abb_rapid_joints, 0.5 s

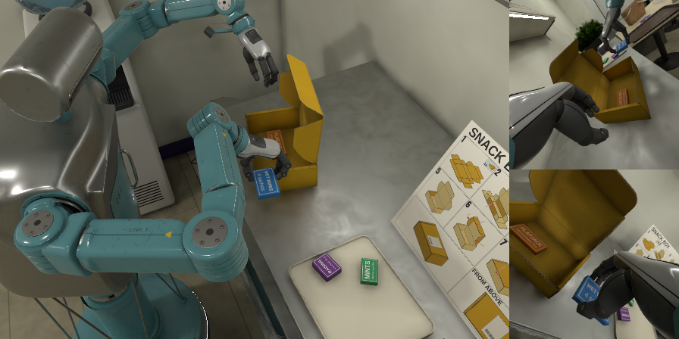R joints 106 21 -86 115 59 -92 88, 491 -19 970, 0 0 -100, 100 8 0, 47, tips 16 13 124, 21 75 125, 4 75 125. L joints 88 72 -65 96 115 -64 -38, 529 315 992, 8 -15 -99, -53 83 -17, 35, tips 15 -22 124, 21 -72 125, 4 -72 126. Torso joints 227. Base. Camera 446 -764 1788, 2 68 -73, 99 -12 -8
T_ROB_R: MoveAbsJ [105.7,21.0,-86.4,115.2,58.9,-92.3,88.2], vmax, fine, tool0;
T_ROB_R: g_MoveTo 46.7;
T_ROB_R: Set_thumb [15.8,13.0,124.2];
T_ROB_R: Set_index [21.0,74.5,125.3];
T_ROB_R: Set_middle [3.9,74.8,125.5];
T_ROB_L: MoveAbsJ [88.0,72.0,-65.3,96.2,114.9,-64.1,-38.2], vmax, fine, tool0;
T_ROB_L: g_MoveTo 35.2;
T_ROB_L: Set_thumb [15.0,-21.8,124.3];
T_ROB_L: Set_index [20.8,-71.8,125.2];
T_ROB_L: Set_middle [4.1,-72.1,125.6];
Set_torso [227.1];
Set_base [0.0,0.0,0.0];

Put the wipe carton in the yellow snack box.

T_ROB_R: MoveAbsJ [105.6,-2.6,-88.2,92.3,57.5,-93.6,92.7], vmax, fine, tool0;
T_ROB_R: g_MoveTo 31.8;
T_ROB_R: Set_thumb [16.2,27.1,122.5];
T_ROB_R: Set_index [21.3,66.0,124.3];
T_ROB_R: Set_middle [4.1,69.4,124.3];
T_ROB_L: g_MoveTo 34.8;
T_ROB_L: Set_thumb [15.2,-22.4,124.9];
T_ROB_L: Set_middle [4.1,-72.3,125.8];
